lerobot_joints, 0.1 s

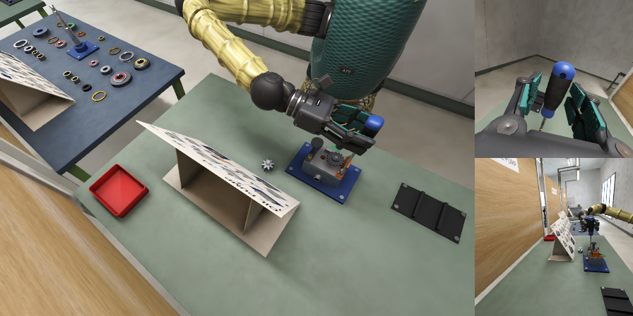R joints 118 42 71 103 10 -30 97, 739 69 266, 6 99 -15, 100 -6 1, 54. Torso joints 408. Base. Camera 1113 -22 674, -44 -29 -85, -43 90 -8
{"j1.pos": 118.4, "j2.pos": 41.9, "j3.pos": 71.2, "j4.pos": 103.3, "j5.pos": 9.5, "j6.pos": -29.5, "j7.pos": 96.8, "grip.pos": 48, "t1.pos": 407.9, "forward.pos": 0.0, "left.pos": 0.0, "turn_left.pos": 0.0}

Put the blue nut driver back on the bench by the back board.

{"j1.pos": 111.5, "j2.pos": 43.9, "j3.pos": 77.7, "j4.pos": 104.9, "j5.pos": 13.0, "j6.pos": -26.9, "j7.pos": 90.8, "grip.pos": 48, "t1.pos": 408.2, "forward.pos": 0.0, "left.pos": 0.1, "turn_left.pos": 0.0}
